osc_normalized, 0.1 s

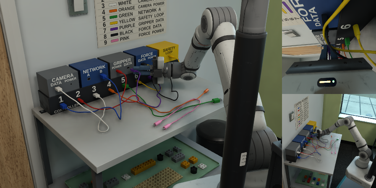R 690 150 104, 36 93 0, 0 0 -100, 9. Camera -541 491 574, 87 -26 -42, -29 -96 -2

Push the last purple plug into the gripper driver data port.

[0.009, 0.002, 0.000, 0.000, 0.000, 0.000, 1.00]
